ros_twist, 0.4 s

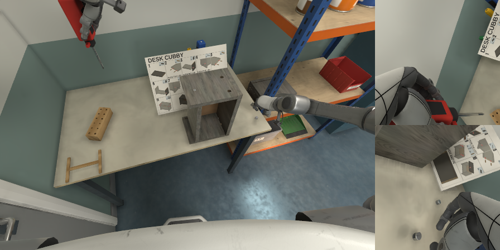R 657 -440 852, 23 -27 -93, 75 66 0, 12, tips 16 31 122, 18 71 124, 7 47 80, -11 44 72. L 664 237 1304, 1 53 -85, -100 5 2, 35, tips 14 -24 134, 25 -76 136, 6 -76 135, -11 -75 131. Base. Head -5 56. Camera 129 -8 1572, 55 -5 -83, -9 -100 0

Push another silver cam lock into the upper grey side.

right_twist: {linear: {x: 0.009, y: -0.004, z: -0.010}, angular: {x: 0.00, y: 0.00, z: 0.00}}
right_gripper: {position: 0.012}
right_thumb: {thumb_x: 0.000, thumb_y: 0.000, thumb_z: 0.000}
right_index: {index_x: 0.000, index_y: 0.000, index_z: 0.000}
right_middle: {middle_x: 0.000, middle_y: 0.000, middle_z: 0.000}
right_ring: {ring_x: 0.000, ring_y: 0.000, ring_z: 0.000}
left_twist: {linear: {x: 0.000, y: 0.000, z: 0.000}, angular: {x: 0.01, y: 0.00, z: 0.00}}
left_gripper: {position: 0.020}
left_thumb: {thumb_x: 0.000, thumb_y: 0.000, thumb_z: 0.000}
left_index: {index_x: 0.000, index_y: 0.000, index_z: 0.000}
left_middle: {middle_x: 0.000, middle_y: 0.000, middle_z: 0.000}
left_ring: {ring_x: 0.000, ring_y: 0.000, ring_z: 0.000}
cmd_vel: {linear: {x: 0.000, y: 0.000}, angular: {z: 0.000}}
head: {pan: 0.00, tilt: 0.00}
